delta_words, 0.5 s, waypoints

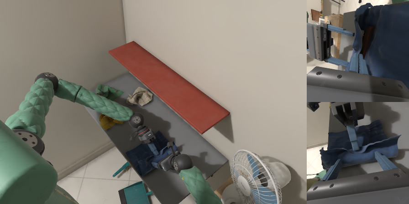R 46 1114 650, -43 72 55, 78 0 62, 99. L 15 1124 689, 51 57 -64, -36 82 45, 2. Base. Camera 1164, 0 72 69, 100 0 0

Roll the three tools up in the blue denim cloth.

R left 7 up 2 away 9 tipnear 2 tipright 1 L right 0 open 2 B500500500
